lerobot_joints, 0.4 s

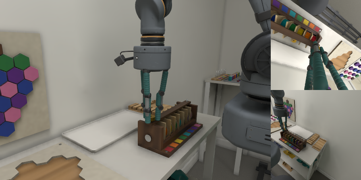R joints -84 81 11 128 -12 47 97, 345 175 107, 0 0 -100, -96 28 0, 26. Torso joints 745. Base. Camera 53 609 308, 61 -76 -23, -78 -63 0
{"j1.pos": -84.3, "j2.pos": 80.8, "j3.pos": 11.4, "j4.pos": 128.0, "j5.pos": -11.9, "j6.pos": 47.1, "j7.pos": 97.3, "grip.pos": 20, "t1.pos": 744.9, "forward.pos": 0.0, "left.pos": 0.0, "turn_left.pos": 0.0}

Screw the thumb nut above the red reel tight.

{"j1.pos": -89.6, "j2.pos": 86.4, "j3.pos": 13.4, "j4.pos": 124.7, "j5.pos": -12.4, "j6.pos": 48.4, "j7.pos": 150.7, "grip.pos": 17, "t1.pos": 745.4, "forward.pos": 0.0, "left.pos": 0.0, "turn_left.pos": 0.0}
